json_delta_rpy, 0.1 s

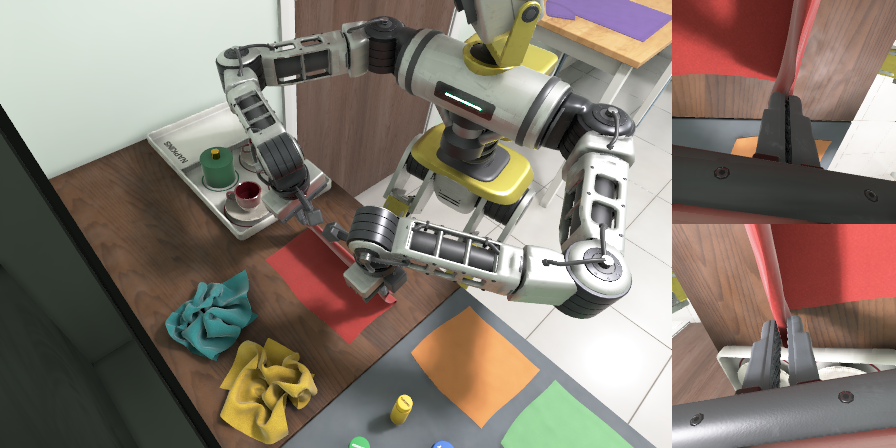R 376 -152 85, -30 -3 -95, 94 -14 -30, 8. L 409 63 87, -29 4 -95, -94 15 30, 2. Base. Camera 813 236 750, -53 -38 -76, -63 78 5

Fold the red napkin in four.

{"right": {"position": {"x": 9.1, "y": -1.7, "z": -5.3}, "rotation": {"roll": 0.1, "pitch": 1.4, "yaw": 0.0}, "grip": 0.07}, "left": {"position": {"x": 9.8, "y": -1.6, "z": -5.7}, "rotation": {"roll": 0.1, "pitch": 1.3, "yaw": 0.0}, "grip": 0.01}}
